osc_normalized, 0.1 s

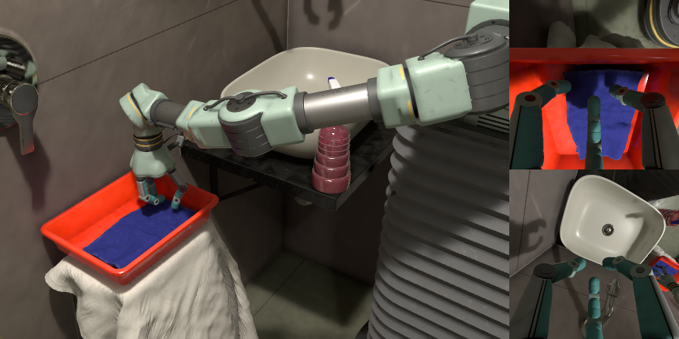R 592 -198 1166, 0 0 -100, 0 100 0, 30, tips 0 -23 147, 20 12 147, -20 12 147. L 625 369 729, -3 -2 -100, -85 -53 4, 44, tips 0 34 147, 41 -24 147, 7 4 132. Camera -185 1056 1482, 52 -66 -54, -79 -61 -1

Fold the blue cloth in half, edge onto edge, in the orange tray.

[0.002, -0.004, -0.001, 0.000, 0.000, 0.000, 0.57, 0.000, 0.000, 0.000, 0.000, 0.000, 0.000, 0.000, 0.000, 0.000, 0.002, -0.001, 0.000, 0.000, 0.000, 0.000, 0.39, 0.000, 0.000, 0.000, 0.000, 0.000, 0.000, 0.000, 0.000, 0.000]
